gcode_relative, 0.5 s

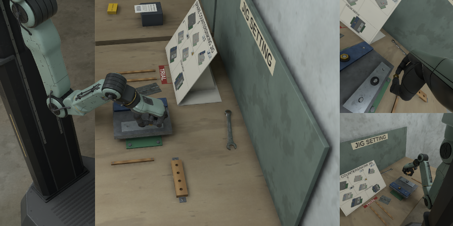R 426 174 103, -1 -1 -100, 55 84 -1, 4, tips 23 39 128, 24 70 130, 8 54 75, -14 52 67. Base. Camera 1235 -550 1223, -50 51 -70, 71 70 0

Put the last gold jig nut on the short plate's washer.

G91 G1 X-0.4 Y0.9 Z0.1 A0.0 B-0.2 C0.0 S0.0
M100 (base) -52.9 0.0 0.1
